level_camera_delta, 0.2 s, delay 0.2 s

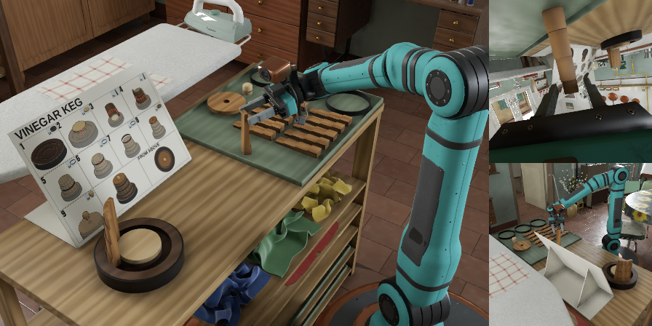R 11 808 1294, -89 27 -36, 37 0 -93, 48. Camera 938, 0 60 80, 100 0 0

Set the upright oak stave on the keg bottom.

R499499498486534467500
